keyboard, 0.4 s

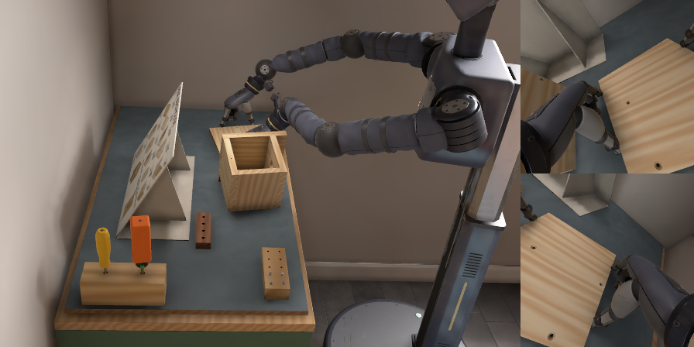R -5 1063 1891, 3 99 -13, -96 -1 -28, 71, tips 13 -12 122, 13 104 124, 6 44 75, -10 40 66, -21 39 60. L 50 1065 1700, -4 99 13, 96 0 29, 73, tips 10 13 122, 13 -107 123, 6 -43 75, -10 -40 66, -21 -39 60. Base. Camera 1093, 4 55 83, 100 -8 0

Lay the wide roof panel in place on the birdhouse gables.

R> r34 x3 thumb 4 3 1 index 1 1 0 L> r35 thumb 4 0 0 index 1 0 1
